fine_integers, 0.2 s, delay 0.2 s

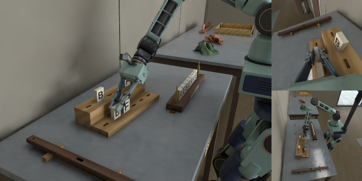R 498 282 871, 10 75 -66, 99 -12 1, 16. Base. Camera 84 958 1292, 40 -82 -41, -89 -45 1
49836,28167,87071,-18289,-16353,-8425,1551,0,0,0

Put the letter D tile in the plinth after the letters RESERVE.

49833,28172,87619,-18287,-16355,-8423,9,1,-1,0
